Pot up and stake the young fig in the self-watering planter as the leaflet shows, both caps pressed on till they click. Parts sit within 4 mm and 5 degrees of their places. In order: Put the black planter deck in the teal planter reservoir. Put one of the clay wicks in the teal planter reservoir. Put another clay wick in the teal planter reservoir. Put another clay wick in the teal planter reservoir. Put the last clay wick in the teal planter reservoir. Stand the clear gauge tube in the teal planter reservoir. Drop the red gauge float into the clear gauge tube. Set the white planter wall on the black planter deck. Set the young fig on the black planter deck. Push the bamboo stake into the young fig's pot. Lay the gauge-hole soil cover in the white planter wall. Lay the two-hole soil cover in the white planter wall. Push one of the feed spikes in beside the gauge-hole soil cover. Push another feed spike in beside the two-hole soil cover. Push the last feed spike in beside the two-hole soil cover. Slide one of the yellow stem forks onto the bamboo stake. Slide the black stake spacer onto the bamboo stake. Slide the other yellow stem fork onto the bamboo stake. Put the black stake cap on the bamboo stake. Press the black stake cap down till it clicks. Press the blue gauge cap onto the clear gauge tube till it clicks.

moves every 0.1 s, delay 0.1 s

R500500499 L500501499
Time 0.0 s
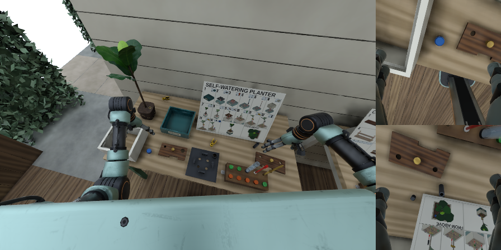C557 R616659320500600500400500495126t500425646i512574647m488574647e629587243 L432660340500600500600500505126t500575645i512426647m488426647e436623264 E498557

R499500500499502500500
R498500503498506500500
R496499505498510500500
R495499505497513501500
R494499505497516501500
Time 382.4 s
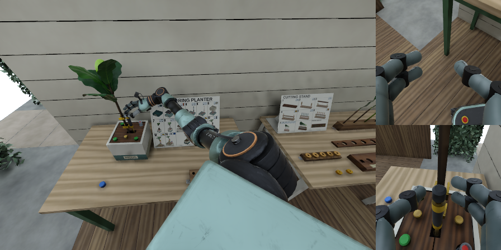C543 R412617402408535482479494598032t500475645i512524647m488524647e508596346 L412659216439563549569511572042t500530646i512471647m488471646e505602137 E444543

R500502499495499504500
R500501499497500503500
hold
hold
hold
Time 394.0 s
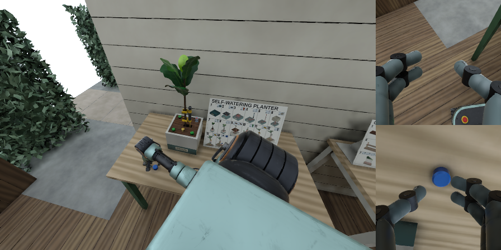C543 R448682359499599517400500495032t500475645i512524646m488524647e513628303 L412659216439563549569511572042t500530646i512471647m488471646e504602137 E444543

hold
hold
hold
hold
Rt500498500i500501500m500501500
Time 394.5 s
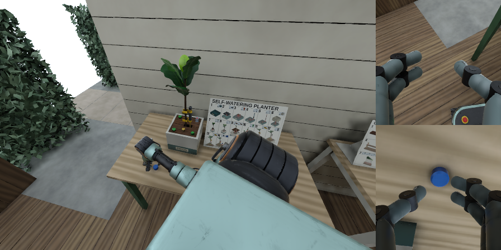C543 R448682359499599517400500496032t500475645i512524646m488524647e513628303 L412659216439563549569511572042t500530646i512471647m488471646e505602137 E444543

R499497499t500495500i500504500m500504500
R499496499
R500501500
R500509501
R500513502
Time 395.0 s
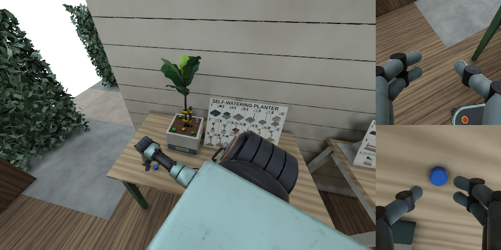C543 R448682359499599517400500495040t500471645i512528647m488528647e513628303 L412659216439563549569511572042t500530646i512471647m488471646e505602137 E444543

R500513502
R501508501
hold
hold
R501509501501500500500
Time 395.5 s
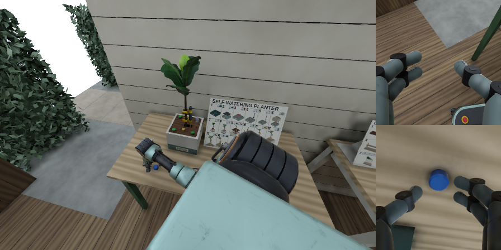C543 R448686359499599517400500496040t500470645i512528647m488528647e513628303 L412659216439563549569511572042t500530646i512471647m488471646e505602137 E444543

R501518502
R501520502
R500516502500500501500
R500509502
hold
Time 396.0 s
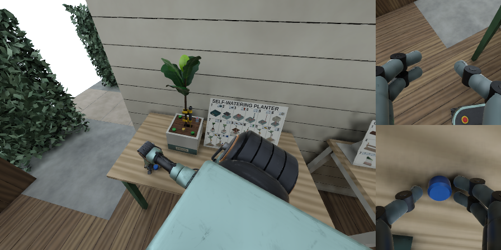C543 R448693360499598518400500496040t500470645i512528646m488528647e513628303 L412659216439563549569511572042t500530646i512471647m488471646e505602137 E444543

R501501500
hold
Rt500503500i500496500m500496500
Rt500504500m500495500
Ri500496500m500495500
Rt500504500i500496500m500495500
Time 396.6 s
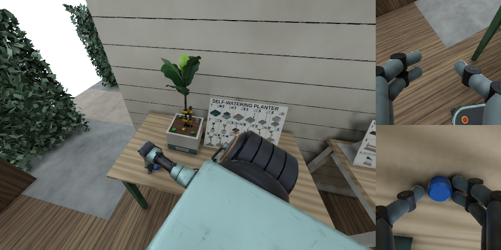C543 R448693361499598518400499496034t500473645i512525646m488524647e513628304 L412659216439563549569511572042t500530646i512471647m488471646e505602137 E444543

Rt500504500i500496500m500495500
Rt500504500i500496500m500495500
Rt500504500i500496500m500495500
Rt500499500i500496500m500500499
Rt500501500i500499500m500498499
Rt500509497i500494498m500492497
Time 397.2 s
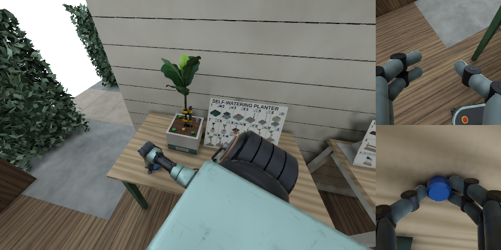C543 R448693361499598518400499496026t500477645i512521647m488520647e513628304 L412659216439563549569511572042t500530646i512471647m488471646e505602137 E444543

Rt500519493i500488496m500486496
Rt500524490i500483494m500482494
hold
Rt500519493i500485495m500483494
Rt500515494i500489496m500486495
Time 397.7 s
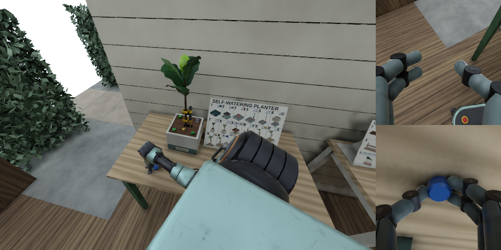C543 R448693361499598518400500496022t500479645i512519646m488518646e513628304 L412659216439563549569511572042t500530646i512471647m488471646e505602137 E444543

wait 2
R500495500
R500490500
R502486500
R505487500500500499500
R513491500499499497500
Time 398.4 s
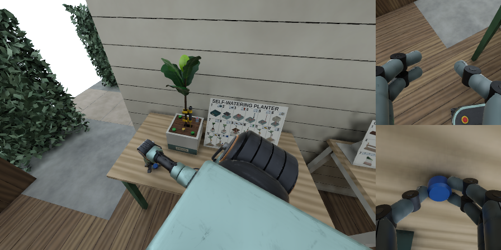C543 R449689361499598518400500496023t500479645i512519646m488519646e513628304 L412659216439563549569511572042t500530646i512471647m488471646e505602137 E444543

R521496501498498495500
R530499501498496494500
R538500501497495493500
R545502500496494491500
R550501501495492490500
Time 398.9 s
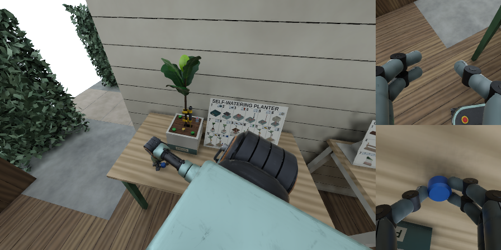C543 R463687361508599514401509489023t500479645i512519646m488518646e521629306 L412659216439563549569511572042t500530646i512471647m488471646e505602137 E444543

R552500501494491489500
R553499501493490489500
R553498501493489489500t500516494i500487496
R553496501492488489500t500515494i500488496
R551494501491487490500
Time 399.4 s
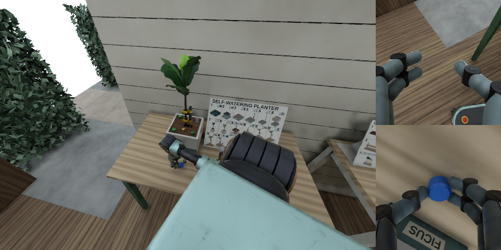C543 R491686361525597507408525470023t500479645i512519646m488518646e539626311 L412659216439563549569511572042t500530646i512471647m488471646e505602137 E444543

R549493502490487490500
R546492503490487491500
R544490505489486492500
R539488506489486493500
R537486508488487493500
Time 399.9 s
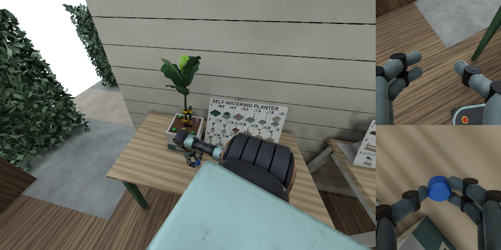C543 R516681363539592497424531444023t500479645i512519646m488518646e557617320 L412659216439563549569511572042t500530646i512471647m488471646e505602137 E444543

R535484510488487494500
R532483513487487496500
R527481517487487498500
R523478522488488500500
R516476528489489503500
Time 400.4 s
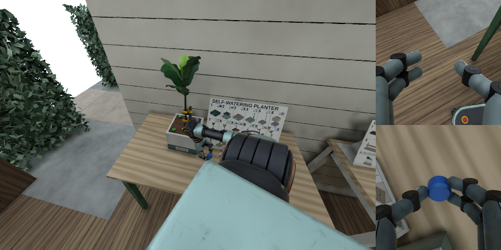C543 R532671370547587488442521421023t500479645i512519646m488518646e567603331 L412659216439563549569511572042t500530646i512471647m488471646e505602137 E444543

R510473534490490506500
R501472540493492510500
R494472543496494513500
R488472545500496516500
R485474544503498517500
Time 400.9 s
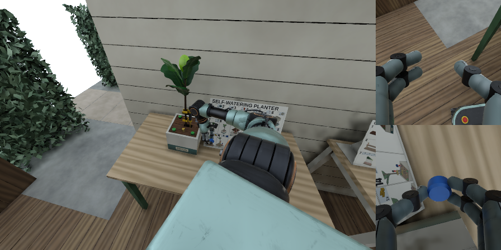C543 R534657389535592483453501412023t500479645i512519646m488518646e568587343 L412659216439563549569511572042t500530646i512471647m488471646e505602137 E444543

R484475544506499517500
R482475543507500517500
R482476541508501517500t500517493i500486495m500485494
R482477541509502516500t500519492i500485494m500483493
R484480537509503515500t500521491i500483494m500481493
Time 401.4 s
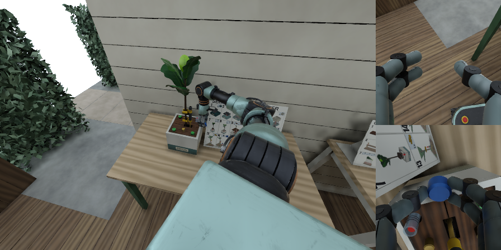C543 R524644412505600493454496411023t500479645i512519646m488518646e564579349 L412659216439563549569511572042t500530646i512471647m488471646e505602137 E444543

R485485531508503513500
R488489527508502511500t500519492i500485495m500484494
R489494521507502509500t500515495i500489497m500487496
R492501515505502507500
R495508509503501504500i500489496
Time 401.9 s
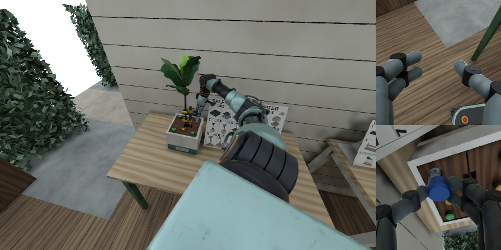C543 R517637427484599506450498413023t500479645i512519646m488518647e559579351 L412659216439563549569511572042t500530646i512471647m488471646e505602137 E444543

R497514504501501502500i500488496
R499516501
R499511499501500500500
R500504499
hold
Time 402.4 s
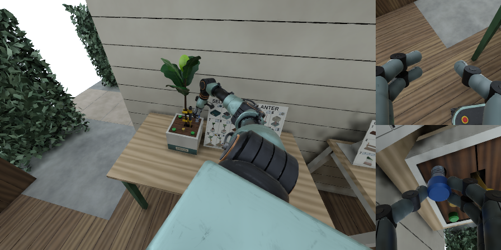C543 R516643429482598508450498414023t500479645i512519646m488518647e557583351 L412659216439563549569511572042t500530646i512471647m488471646e505602137 E444543

hold
R500503500
R500505500
R499506500
R499506500
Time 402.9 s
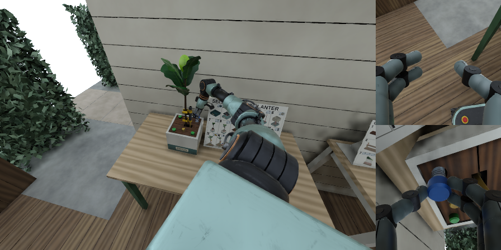C543 R516644429482598508450498414023t500479645i512519646m488518647e557583351 L412659216439563549569511572042t500530646i512471647m488471646e505602137 E444543

R500507499t500516494m500486495
R500509499t500519493i500486495m500484495
R500511499t500521491i500484494m500483494
R500512499t500522491i500484494m500482494
R500513499
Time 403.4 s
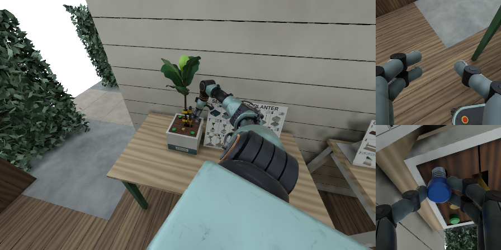C543 R516645430481598509450498414022t500479645i512518645m488518646e556584351 L412659216439563549569511572042t500530646i512471647m488471646e505602137 E444543

R500514500m500483494
R500515500
R500514500
R499507500t500519492i500486496
Rt500521491i500484495m500481493
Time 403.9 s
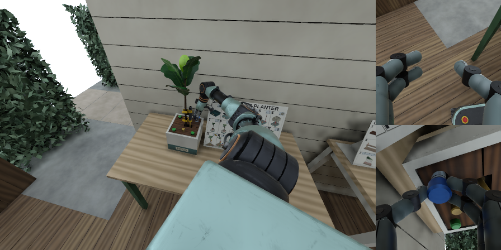C543 R516648430482598509450498414022t500480645i512518645m488518647e555585351 L412659216439563549569511572042t500530646i512471647m488471646e505602137 E444543

Rm500481492
R500507500
hold
hold
R500508499
R500510499
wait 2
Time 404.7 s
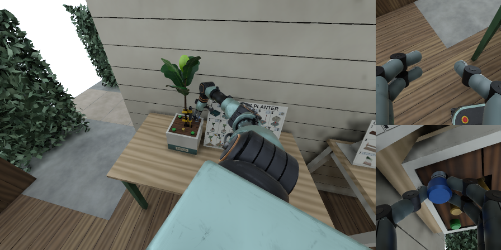C543 R516648430482598509450499414021t500480644i512518645m488518647e554586351 L412659216439563549569511572042t500530646i512471647m488471646e505602137 E444543

hold
R500507500
R500503500
R500501500
R500498499
R500496499
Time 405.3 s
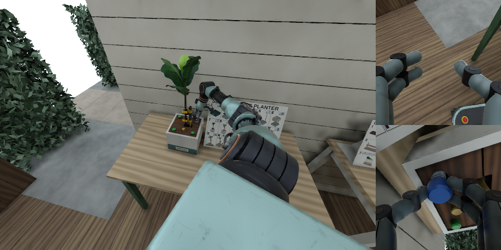C543 R516647429482598508450498414022t500480644i512518645m488518647e554585351 L412659216439563549569511572042t500530646i512471647m488471646e505602137 E444543

R500495499t500518493i500485495m500482493
Rt500513495i500489496m500485494
hold
hold
R499502499i500489497
R499504498
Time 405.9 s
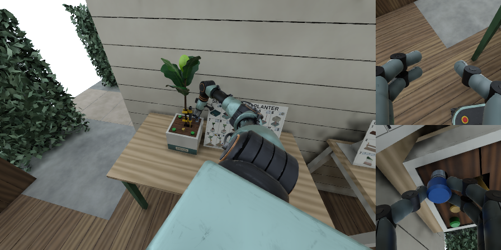C543 R516646429482598508450498414022t500479645i512518645m488518647e555584351 L412659216439563549569511572042t500530646i512471647m488471646e505602137 E444543

R499505498
hold
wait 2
Rt500507498i500494498m500493497
Rt500501500i500499500m500499500
Rt500499500i500501500m500502500
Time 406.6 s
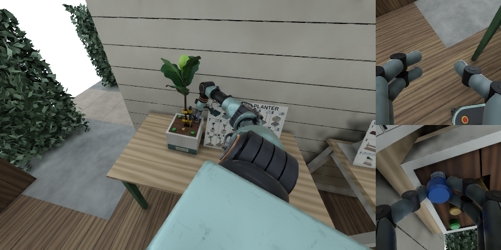C543 R515647429482598508450498414023t500478645i512518645m488518647e555585350 L412659216439563549569511572042t500530646i512471647m488471646e505602137 E444543

R501499499t500498500i500503500m500503500
R502493499t500497500i500504500m500504500
R503486498t500494500i500507500m500508499
R504483496498501500500t500494500
R505485493497503500500t500497501i500505501
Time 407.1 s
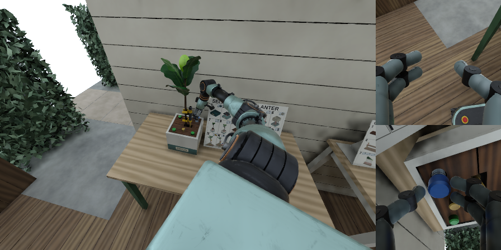C543 R516643428482598508450498414035t500473645i512524646m488525647e558583350 L412659216439563549569511572042t500530646i512471647m488471646e505602137 E444543

R505490489494505500500t500499500m500502500
R505495486492507500500
R505499482489510499500
R505500479488511499500
R504502477487512499500
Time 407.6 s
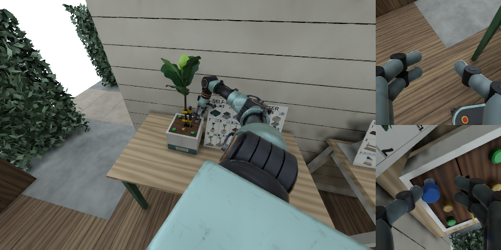C543 R519640421483599497439487422040t500471645i512528647m488528646e561578351 L412659216439563549569511572042t500530646i512471647m488471646e505602137 E444543

R504503476486513499500
R502504475485514498500
R501504475485513498500
R499504475485513497500
R499505475486513497500
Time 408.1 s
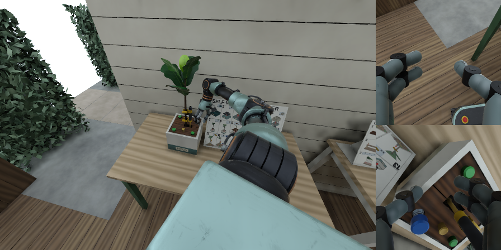C543 R520641409483596476422472443040t500471645i512528647m488528646e562578350 L412659216439563549569511572042t500530646i512471647m488471646e505602137 E444543

R498505475486513497500
R498505475486512497500
R496505474485512497500
R495506474485513496500
R494506475486513495500
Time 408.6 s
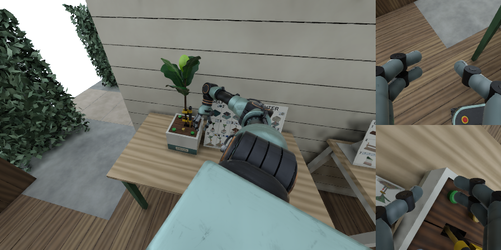C543 R519643395481588457410466471040t500471645i512528647m488528646e563581349 L412659216439563549569511572042t500530646i512471647m488471646e505602137 E444543

R493506474486513495500
R492505474485512495500
R492505474486512495500
R490506474486512495500
R490506474486512495500
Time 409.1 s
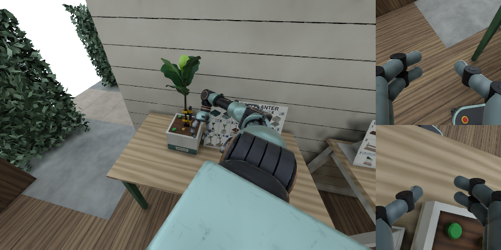C543 R515645382477577441404472501040t500471645i512528647m488528646e563585347 L412659216439563549569511572042t500530646i512471647m488471646e505602137 E444543

R488506473486513495500
R488506474486512494500
R486507473486512493500
R485506473486512493500
R484506473487512493500
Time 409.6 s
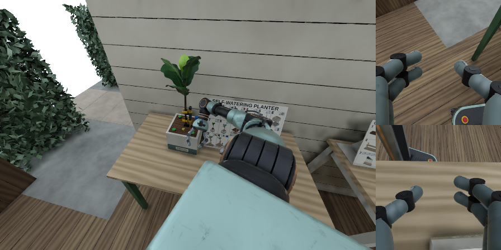C543 R508648368470564429405486528040t500471645i512528647m488528646e564589344 L412659216439563549569511572042t500530646i512471647m488471646e505602137 E444543

R484506472488513493500
R483506472488513492500
R481506471488513491500
R479506471489513491500
R479506472490514491500
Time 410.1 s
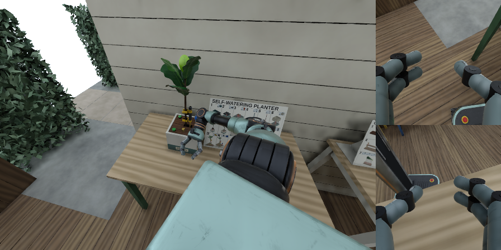C543 R499651353461552424414508550040t500471645i512528647m488528646e567593339 L412659216439563549569511572042t500530646i512471647m488471646e505602137 E444543

R478506471491515490500
R479506472493514490500
R478505472495515490500
R477505472496516490500
R479505473499516490500
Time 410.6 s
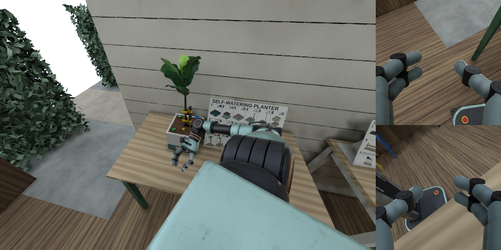C543 R487653338451551429433530568040t500471645i512528647m488528646e573594335 L412659216439563549569511572042t500530646i512471647m488471646e505602137 E444543

R480505475501516490500
R482504477504517490500
R485504480506517492500
R488504481508516493500
R490503483509516494500
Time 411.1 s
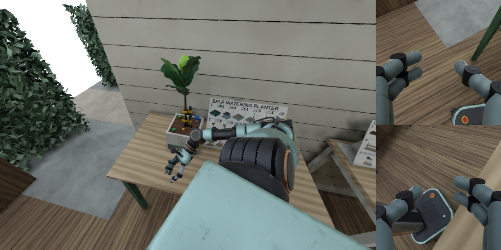C543 R478656327442563448462535586040t500471645i512528647m488528646e579586334 L412659216439563549569511572042t500530646i512471647m488471646e505602137 E444543

R492503486509515496500
R494503488509513498500
R496502489509512499500
R499502490509512499500
R500503492510512500500
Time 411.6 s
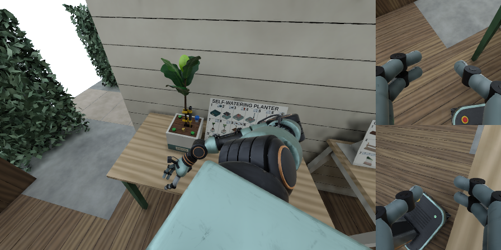C543 R474657320436572474485521597040t500471645i512528647m488528646e583581333 L412659216439563549569511572042t500530646i512471647m488471646e505602137 E444543

R501503493511513501500
R503503493511514501500
R505504494512515502500
R507504494512515503500
R508504495511515504500
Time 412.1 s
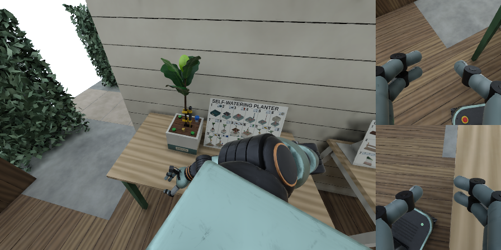C543 R476658317431573505510502599040t500471645i512528647m488528646e591593312 L412659216439563549569511572042t500530646i512471647m488471646e505602137 E444543

R509503496510515505500
R509503498508514504500
R508503498506513504500
R506503499504511503500
R506503499502509502500
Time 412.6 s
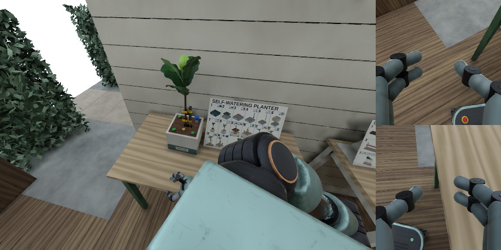C543 R480659317431565533535490593040t500471645i512528647m488528646e592601272 L412659216439563549569511572042t500530646i512471647m488471646e505602137 E444543

R503502500501506502500
hold
R500502501
hold
hold
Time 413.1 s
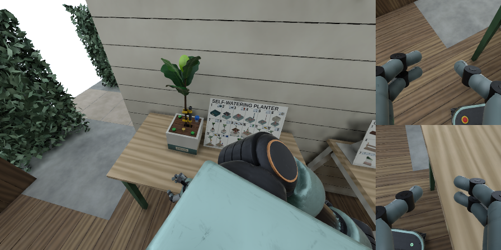C543 R481659317432563538541489590040t500471645i512528647m488528646e590601261 L412659216439563549569511572042t500530646i512471647m488471646e505602137 E444543

hold
hold
hold
R499501500
hold
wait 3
